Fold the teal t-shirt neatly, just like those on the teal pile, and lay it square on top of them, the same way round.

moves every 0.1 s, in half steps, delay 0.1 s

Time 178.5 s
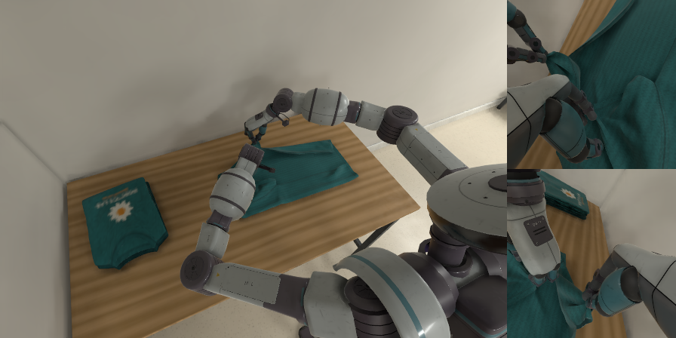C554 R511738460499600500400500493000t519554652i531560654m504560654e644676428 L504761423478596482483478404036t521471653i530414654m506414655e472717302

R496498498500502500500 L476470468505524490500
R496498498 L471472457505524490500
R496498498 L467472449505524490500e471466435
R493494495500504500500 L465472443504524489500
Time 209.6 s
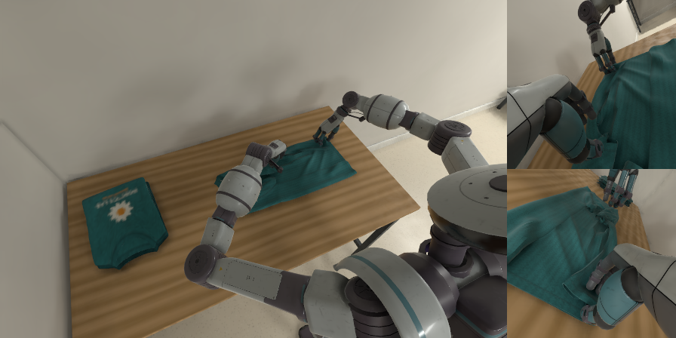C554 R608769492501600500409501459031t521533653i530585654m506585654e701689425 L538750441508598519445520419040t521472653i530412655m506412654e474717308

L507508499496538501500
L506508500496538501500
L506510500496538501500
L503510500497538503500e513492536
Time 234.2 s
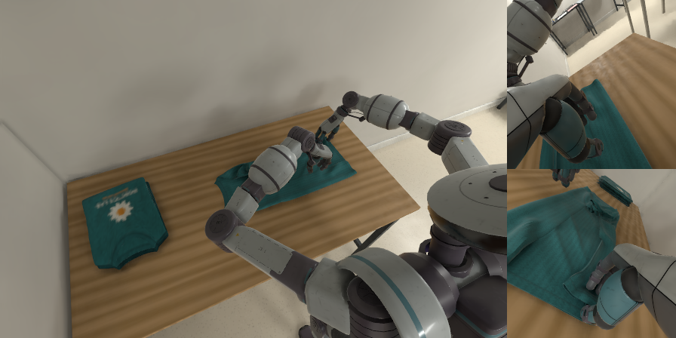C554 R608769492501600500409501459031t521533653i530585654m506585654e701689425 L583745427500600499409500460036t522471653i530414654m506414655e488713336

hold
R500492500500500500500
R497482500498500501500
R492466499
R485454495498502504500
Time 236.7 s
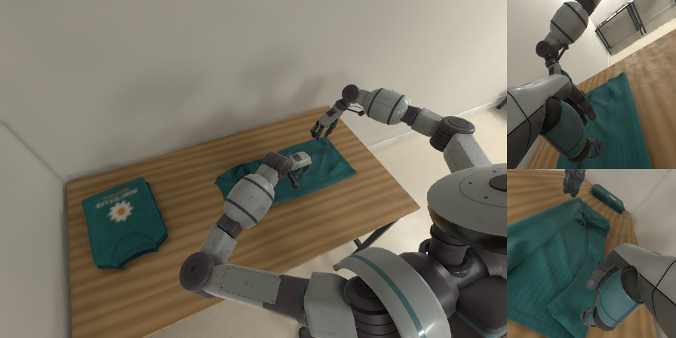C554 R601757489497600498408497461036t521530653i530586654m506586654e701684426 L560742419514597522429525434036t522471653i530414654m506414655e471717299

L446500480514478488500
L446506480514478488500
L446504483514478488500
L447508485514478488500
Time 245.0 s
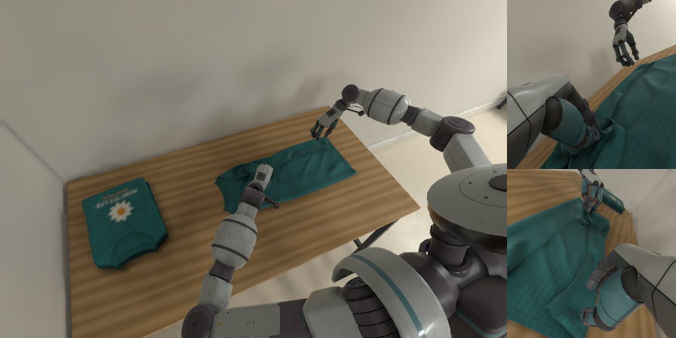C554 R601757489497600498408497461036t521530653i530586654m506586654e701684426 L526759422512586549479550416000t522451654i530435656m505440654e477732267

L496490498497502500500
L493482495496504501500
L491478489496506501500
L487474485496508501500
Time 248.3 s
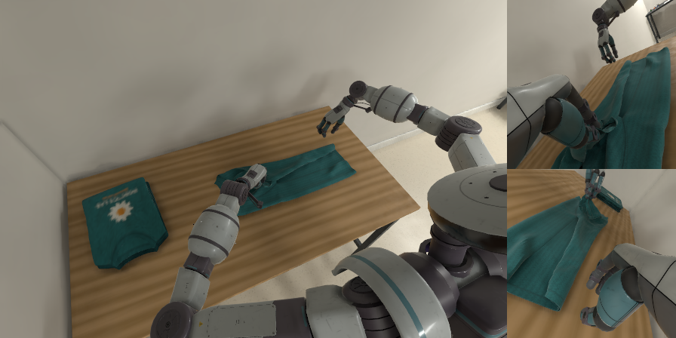C554 R611754493498600499407498463036t521530653i530586654m506586654e706683425 L518749411516593532459536416000t522451654i530435656m505440654e462706265

R545492522502504499500e519486497 L502452561497498503500
R547494521 L498454562
R547494521500504497500 L498456565498500501500
R544500518 L495460565498500501500
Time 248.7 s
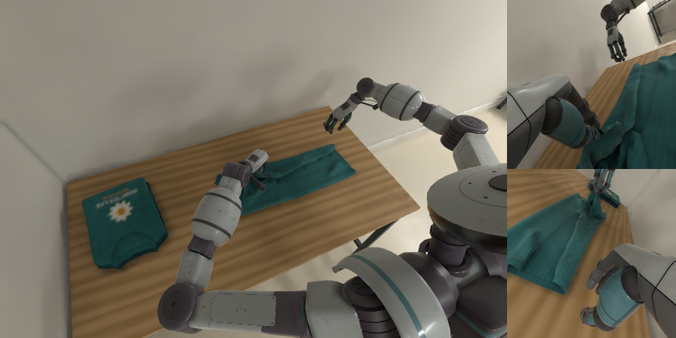C554 R620752498499600500406499465036t521530653i530586654m506586654e710681424 L519739423515594530459534415000t522451654i530435656m505440654e463709279

R533498517 L492464567497500503500
R523500512500502500500 L488468569
R512500505 L484474571497500503500e511492572
L482478571e513490571
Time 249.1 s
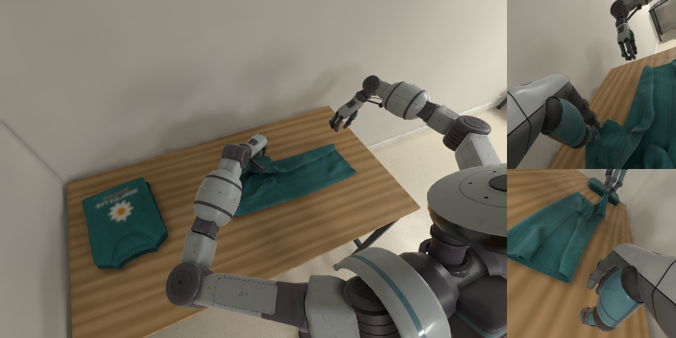C554 R627752501500600500406500467036t521530653i530586654m506586654e712681423 L517732437514595528458532415000t522451654i530435656m505440654e466709294

L480482572498498501500e517490569
L480488572498498501500
L477496572
L476502570498500504500
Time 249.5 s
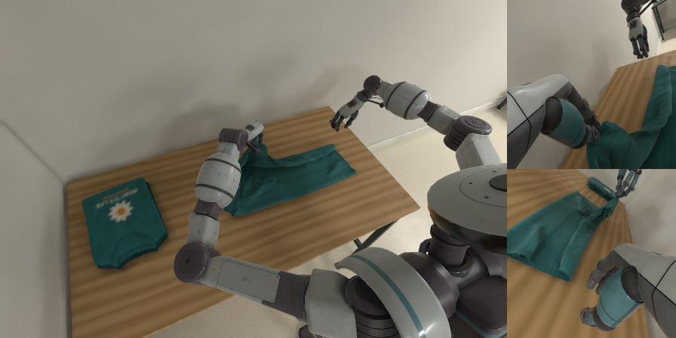C554 R628751501500600500405500467036t521530653i530586654m506586654e712681423 L514728452514595526459530414000t522451654i530435656m505440654e470707308

L473510570
L473514570497498503500
L474524562
L476524555
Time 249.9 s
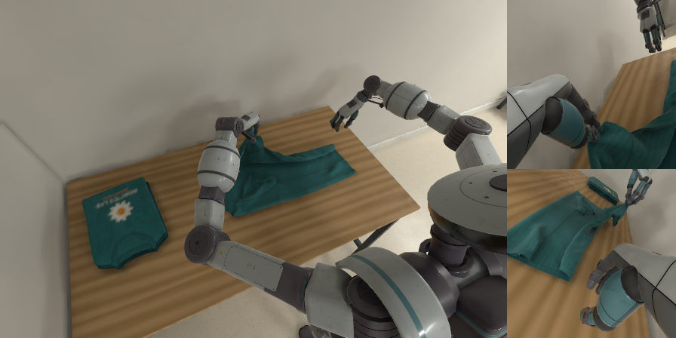C554 R628752501500600500405500467036t521530653i530586654m506586654e712681423 L508730466513596524458528413000t522451654i530435656m505440654e475707322

L480526544500500503500
L483522536500500503500
L490520525
L493516516
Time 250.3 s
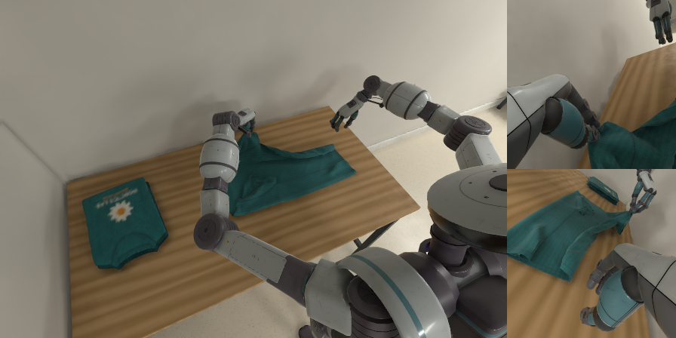C554 R628752501500600500405500467036t521530653i530586654m506586654e712681423 L504735476512597523458526413000t522451654i530435656m505440654e481707331

L495506510
hold
hold
hold
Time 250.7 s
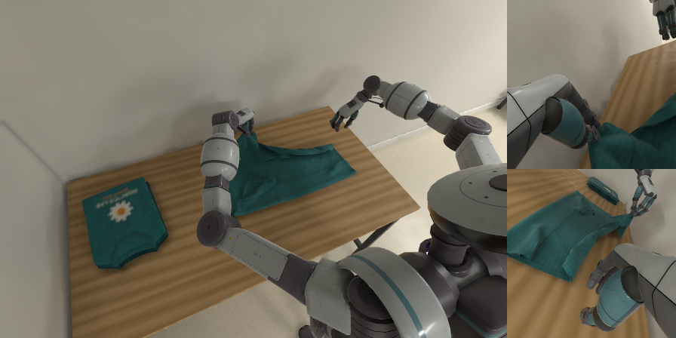C554 R628752501500600500405500467036t521530653i530586654m506586654e712681423 L503737478512597523458526413000t522451654i530435656m505440654e482707333

hold
L502502499498500501500
hold
L500500500
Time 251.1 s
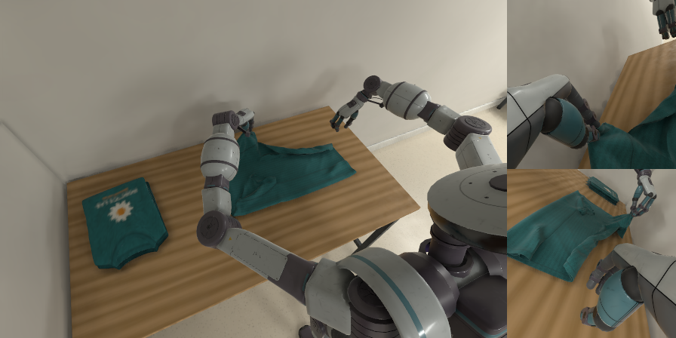C554 R628752501500600500405500467036t521530653i530586654m506586654e712681423 L503737478511597523458525413000t522451654i530435656m505440654e482707333

hold
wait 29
R496500493t500497500i500502500m500503500 L497502505
R492498481t500494500i500506500m500506500 L493506511e502494509
R486496468500498500500t500491500i500509500m500509500 L490512519
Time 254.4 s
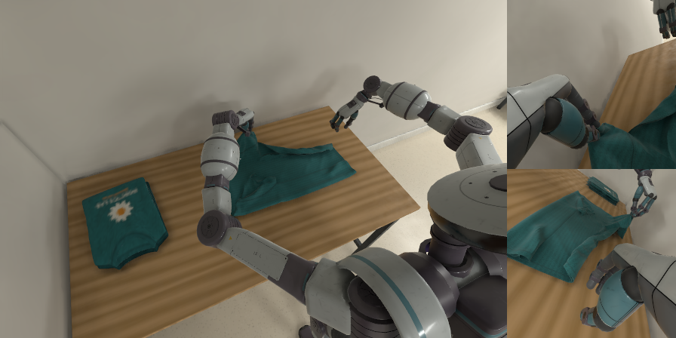C554 R627752500500600500405500467038t521529653i530587654m506587654e712681423 L503737479511597523458525413000t522451654i530435656m505440654e483707333

R481496459t500489500i500511500m500511500 L487516524
R476496450500498500500t500490500i500509500m500509500e526492491 L485520529500502500500
R473498444500498500500m500506500e528490489 L483526533
R471500441 L483530533
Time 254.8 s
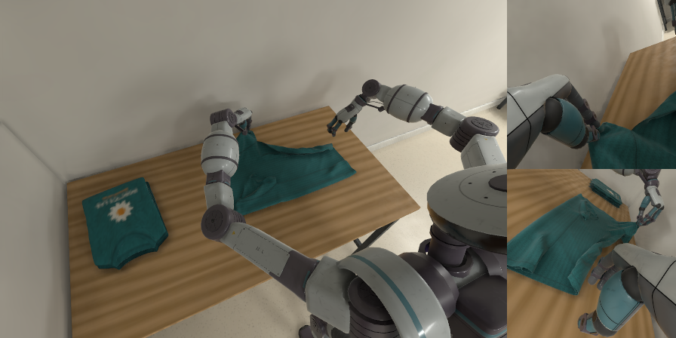C554 R623751491501600500406501466062t521517653i530599655m506599654e717680421 L500741484512597523457525413000t522451654i530435656m505440654e485706338

R472504440500498500500 L483532530
R472508440 L485534526501502502500
R471510441498496501500 L487536524
R472516442 L488540520
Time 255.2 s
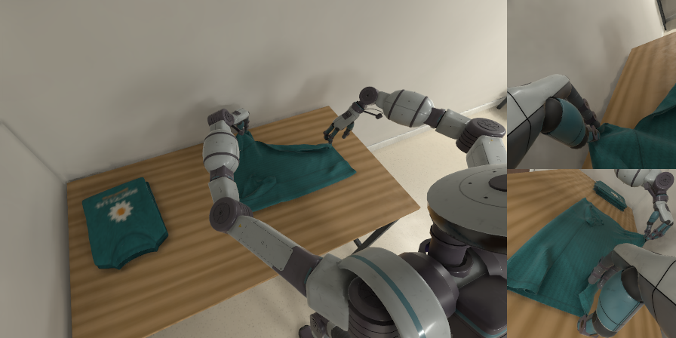C554 R617752479501600501406501465065t521515653i530600655m506601654e722680419 L497748490512597523456526414000t522451654i530435656m505440654e491706345

R472522445e509504495 L490544516
R474530448500498500500 L493546511
R477536454 L494544505498502501500
R483544465498498501500 L497542503
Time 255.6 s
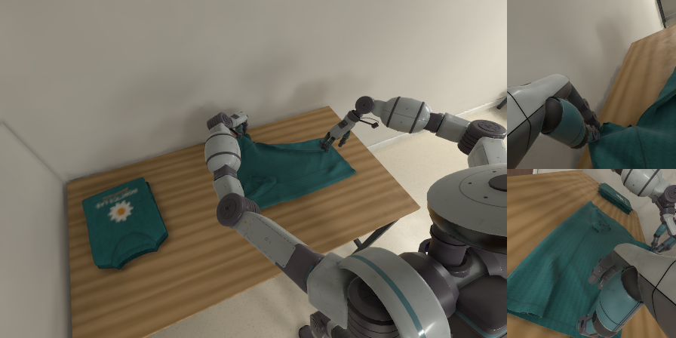C554 R612757468501600501407501463065t521515653i530600655m506601654e724681418 L495757493512597523456526414000t522451654i530435656m505440654e497707350

R488546476498498501500 L500536500
R492538488 L500530500501500502500
R496526495 L500520500
R500514500 L502510499
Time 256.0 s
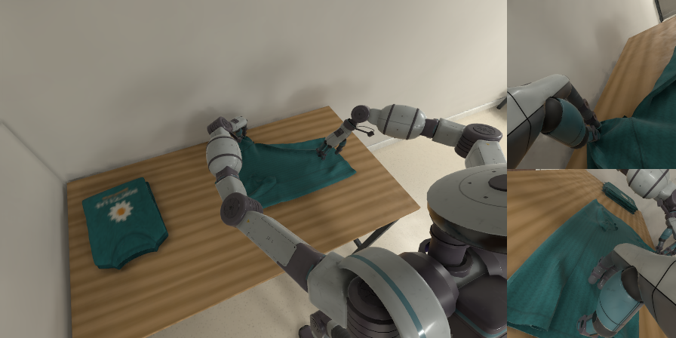C554 R609765464500600500407500463065t521515653i530600655m506601654e723685417 L495764493512597522455525414000t522451654i530435656m505440654e500709352

hold
hold
hold
hold
L500500497t503475489i499517493m501503497
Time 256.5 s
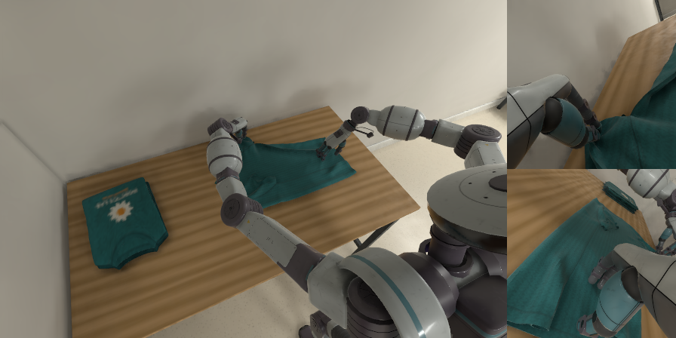C554 R609766464500600500407500463065t521515653i530600655m506601654e723686417 L495764493511597523455525414000t522451654i530435656m505440654e500710351

L502500496t501497496i500495499m500487500
L502500493t499516499i499483499m501480501
Lt499520500i498480499m501483500
L500500494t499521501i499482499m500483500
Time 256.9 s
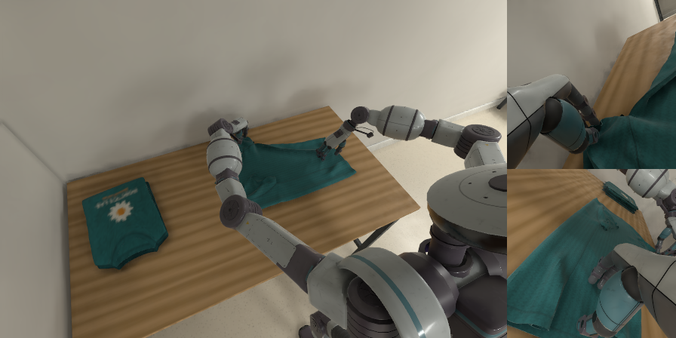C554 R609766464500600500407500463065t521515653i530600655m506601654e723686417 L496764492511597523455525414009t522456652i530426655m506426654e499711350

R500500500500498500500 L502500496t500509501i500492500m500491500
L502500496t500502500i500499500
L502500496
L502500496t500499500i500501500
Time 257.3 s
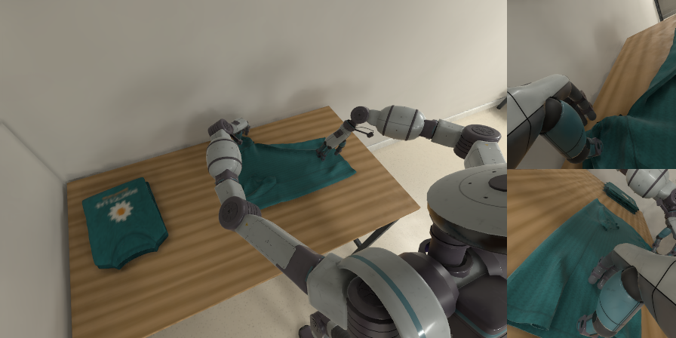C554 R609766464500600500408500462065t521515653i530600655m506601654e723686417 L496764491511597523455525414035t521470653i530414654m506415654e498711349

L502494496
L502486499497502500500e493484498
L497474497
L493464495496502501500
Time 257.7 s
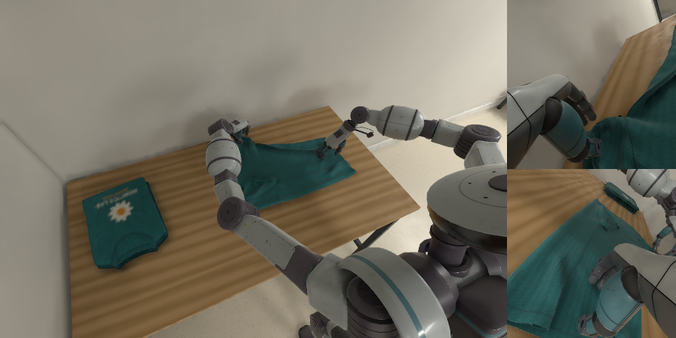C554 R609766464500600500408500462065t521515653i530600655m506601654e723686417 L496763490511597522454524415035t521470653i530415654m506415654e497711348

L490462488497502503500
L486464483497502503500
L482470479496504501500
L479472478
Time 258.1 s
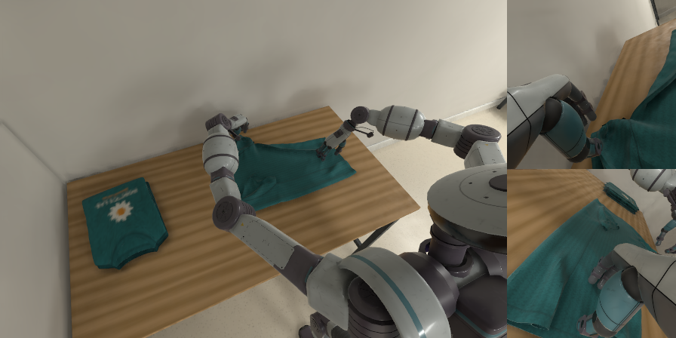C554 R609766464500600500408500462065t521515653i530600655m506601654e723686417 L494755488510598520453522415035t521470653i530415654m506415654e494707347

L475476477496502501500
L474482472496502501500
L474486472496504501500
L474490472496504501500
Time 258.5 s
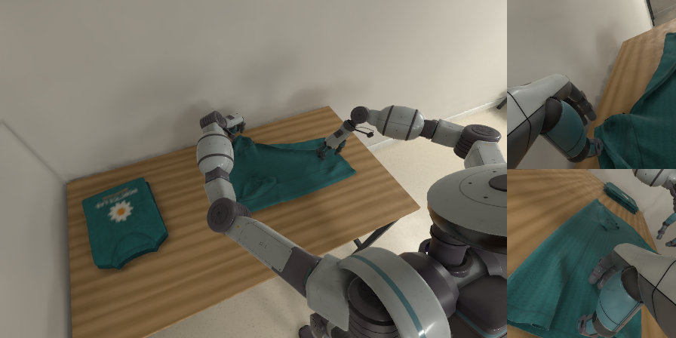C554 R609766464500600500408500462065t521515653i530600655m506601654e723686417 L489751483510598517451519415035t521470653i530415654m506415654e490705344

L479492478
L487494485
L492500491
L497500497498500501500
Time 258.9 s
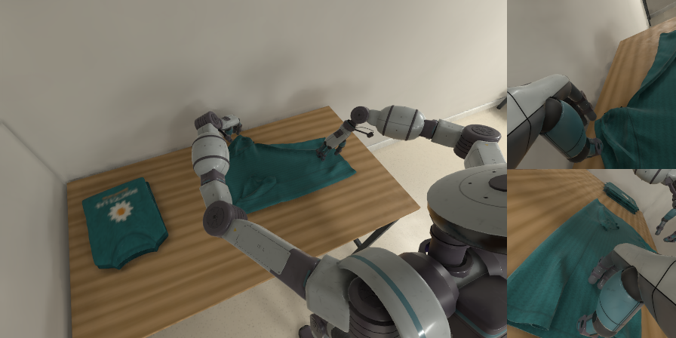C554 R609766464500600500408500462065t521515653i530600655m506601654e723686417 L485749478509598515450518416035t521470653i530415654m506415654e487704341

hold
L501498502
hold
hold
R500494500t500506500i500496500m500497500 L502502506t500497500i500503500m500503500
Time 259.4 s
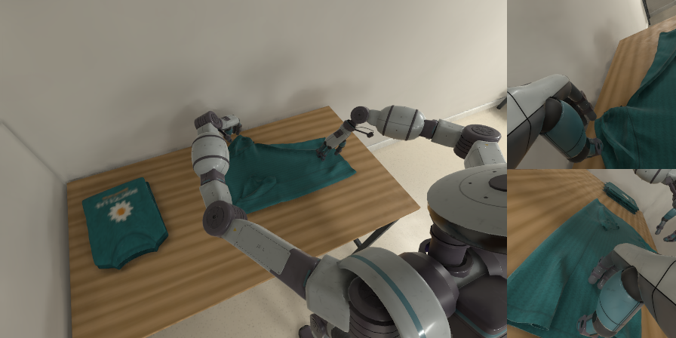C554 R609766464500600500408500462065t521515653i530600655m506601654e723686417 L485749478509599515449517415035t521470653i530415654m506415654e487704341

R500486500t500509500i500493500m500493500e501488502 L505502512498502501500i500502500m500501500
R500474503t500512500i500490500m500490500e503482503 L507504520t501488498i500507499m500504499
R499466508t500510500i500489500m500489500 L508506528496502501500t500499500i500501500m500501500
R497464515t500503499i500498500m500499500 L510512531494502502500t500495499i500504499m500502499
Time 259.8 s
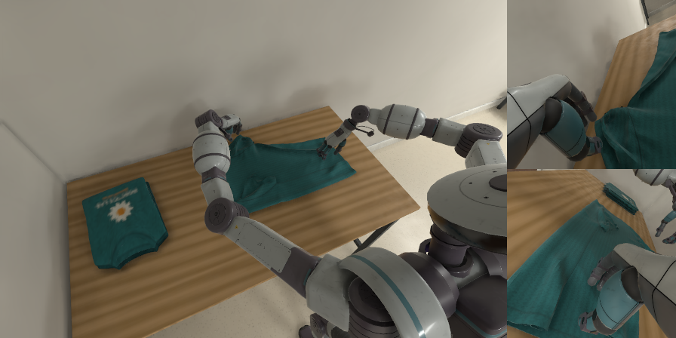C554 R609763464500600500408500462051t521523654i530594655m506594654e723684418 L485749480508599514449516416028t521466653i530418654m506416654e489703344

R495464525t501513497i500491498m500496499 L510510533495502504500t500504501i500498501m500500501
R496470532t500500499i500498500m500498500 L510520531494502505500t500503501
R494478536500502500500t501500500i500499500m500499500 L511524528494504505500
R494484539t501509498i500493499m500496499 L508526525495504504500
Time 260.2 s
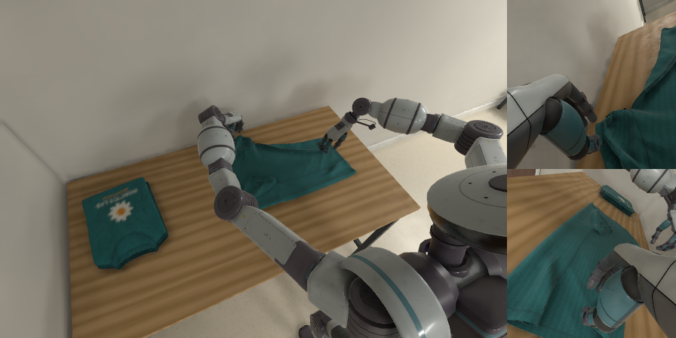C554 R609756469500600500408500462033t522533652i530585654m506589654e721682419 L488753486507599510447512416026t522465653i529418655m506418655e496699354

R493488541t500497501i500500501m500499500e472494513 L505528522495502504500
R492494543t500501500i500499500e469494513 L504532517495502504500
R492496543t500507499i500495499m500496500 L505532515497502505500
R494500542t500498501i500502500m500500501 L502532509497502505500
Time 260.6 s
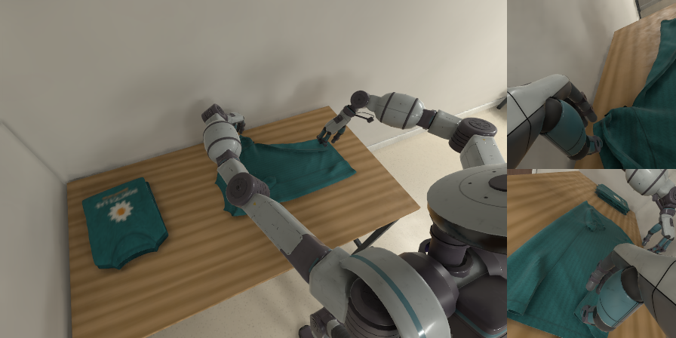C554 R607754477500600500407500463033t522532652i530584654m506587654e716681421 L489758491505600506445508417028t521466653i530418655m506418655e506694364

R494502539 L503530503494502505500
R496504529 L504518502e553460544
R498502520 Le531476524
R499500508
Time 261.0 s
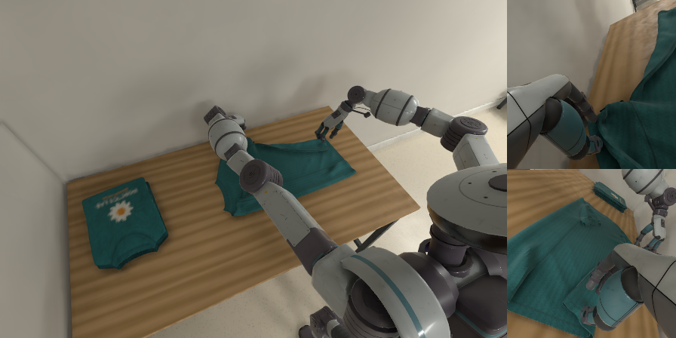C554 R606754485500600500407500463034t522531653i530586654m506586655e710682423 L490764492503600504443505418028t521466653i530418655m506418655e517687372

hold
R498500501500500500500t500499500
L500500500
hold
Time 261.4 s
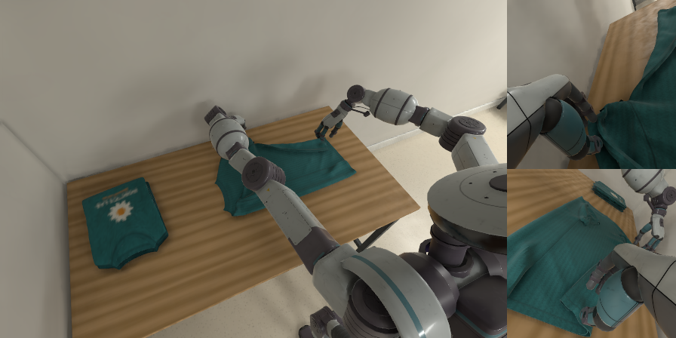C554 R606754486500600500407500462035t522530653i530586654m506587655e709682424 L490764491503600503443504418028t521466653i530418655m506418655e518687373

hold
hold
L497502503504500505500e466530476
L498506501505500509500e440556448
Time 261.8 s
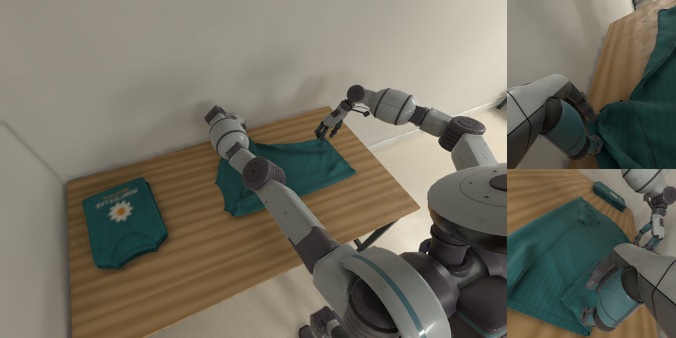C554 R606754486500600500407500462036t522530653i530586654m506587655e708682424 L490764492503600503443504418028t521466653i530418655m506418655e518687373

R499500498 L497512497506500510500
L502510499509500511500
L502508499509498511500
L503508500508498509500
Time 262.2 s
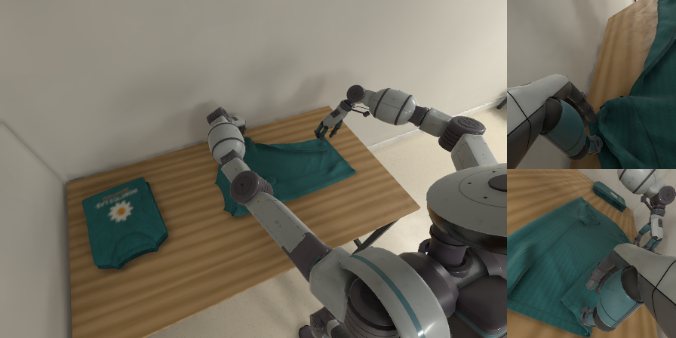C554 R606754486500600500407500462036t522530653i530586654m506587655e708682424 L489766492495600507443503418028t521466653i530418655m506418655e507697363

L500506500
hold
hold
hold
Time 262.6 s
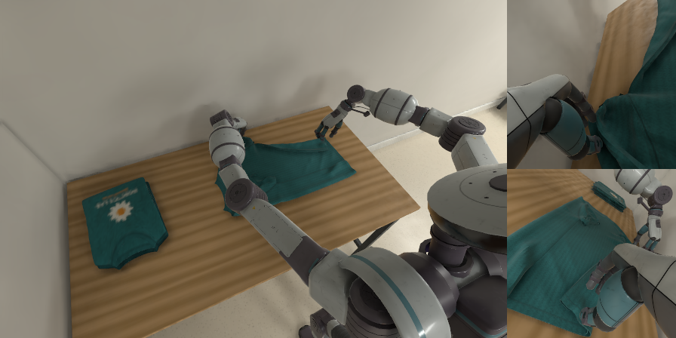C554 R606754486500600500407500462036t522530653i530586654m506587655e709682424 L489767492491599511444504417028t521466653i530418655m506418655e504700359

L500502500
L500506500
L498512501
L498514501
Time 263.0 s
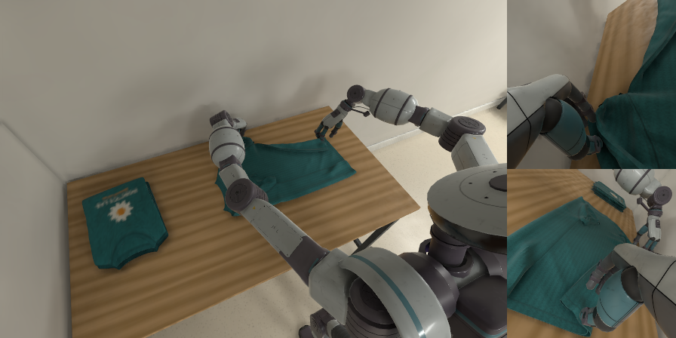C554 R606754486500600500407500462036t522530653i530586654m506587655e709682424 L489768492491599511444504417028t521466653i530418655m506418655e504700360

L500510503
L501506502
L501506502
L500508500
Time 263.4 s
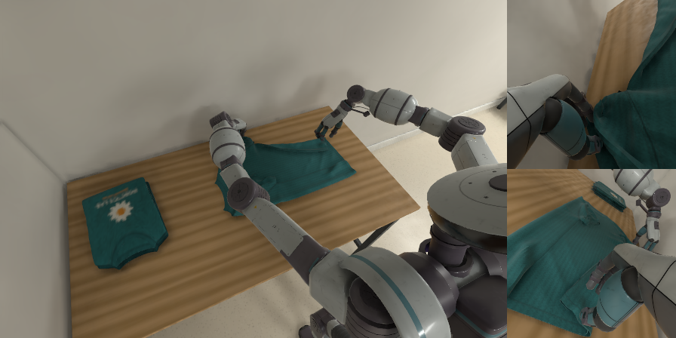C554 R606754486500600500407500462036t522530653i530586654m506587655e708682424 L489770492491599511444504417028t521466653i530418655m506418655e505700361

L500508500
hold
L498508501
hold
hold
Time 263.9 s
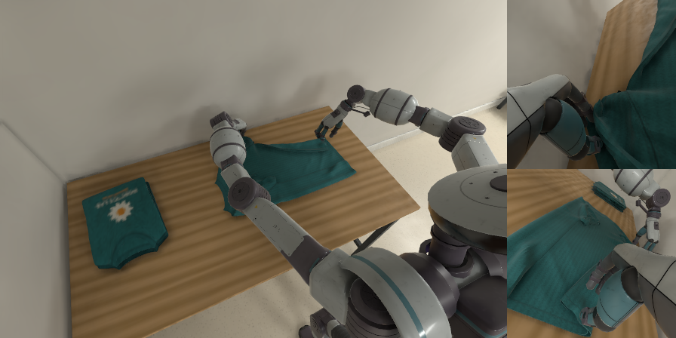C554 R606754486500600500407500462036t522530653i530586654m506587655e709683424 L489770492491599510444504417028t521466653i530418655m506418655e506700361

Lt500500499i501500499
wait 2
Lt500499500
Lt501496500i499501500m500502499
L499508498t501486497i499508498m500506498
Lt503474493i499515496m500510497
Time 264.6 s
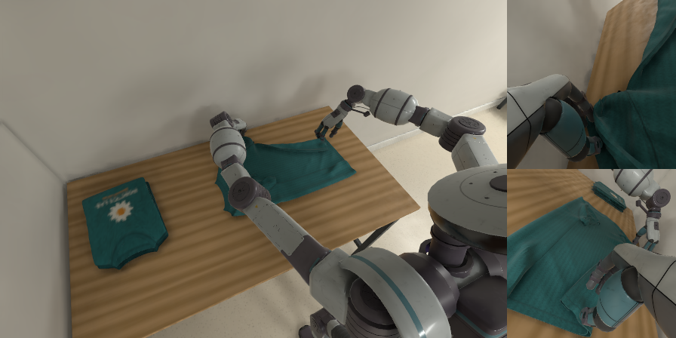C554 R606754486500600500407500462036t522530653i530586654m506587655e708683424 L489770492491599510444504417027t521466653i530418654m506419654e506700361

Lt504470489i500519494m500511496
Lt503477491i500514495m500509497
L497504500i500512496m500506498
L499506498m500504499
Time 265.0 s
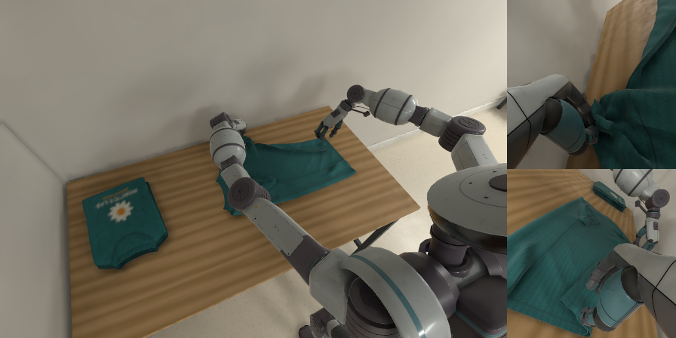C554 R606754486500600500407500462036t522530653i530586654m506587655e709682424 L489771492491599511444504417000t523448648i530429651m506431650e506701361

L500506500t502483494i499514496m500503500
Lt502482493i499515495m500503500
L498508501t502481493i499516495m500503500
Lt502480492i500517494m500504499
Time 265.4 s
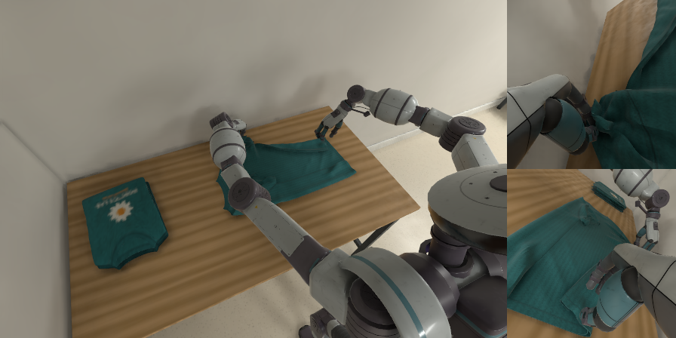C554 R606754486500600500407500462036t522530653i530586654m506587655e709682424 L489770492491599511444504417000t522447649i529428652m506434651e506701361

Li500518493
L499510498t503478491i500519493m501505499
L497510497498500501500
hold
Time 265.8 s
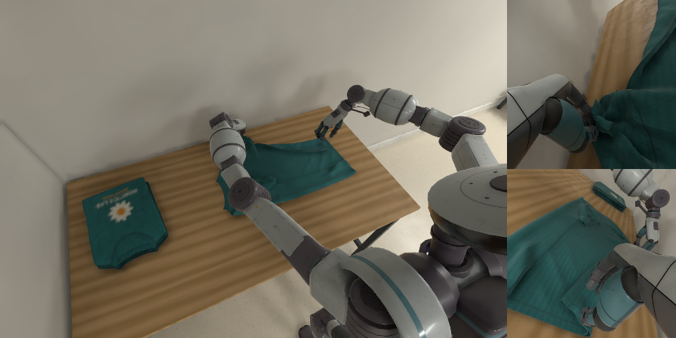C554 R606754486500600500407500462036t522530653i530586654m506587655e709682424 L489770492491599511444504417000t522447650i530429653m506435651e506700361

L497510497t503477490i499520492m500505498
hold
L497510497i499521492m500506498
L496510495t503476489
hold
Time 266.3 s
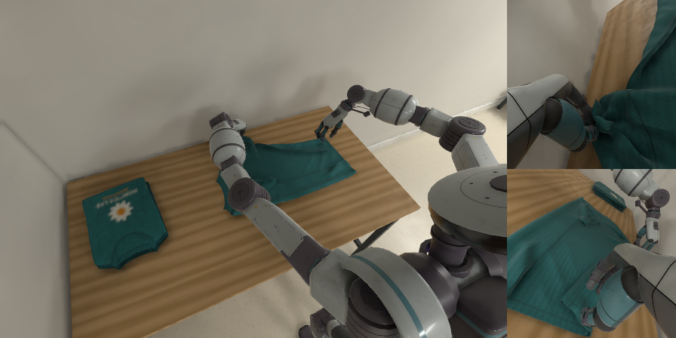C554 R606754486500600500407500462036t522530653i530586654m506587655e709683424 L489770492491599511444504417000t522447650i530429654m506436652e506701361

L496510495t503475489i499522491m500506497
hold
L497508497i500522491
hold
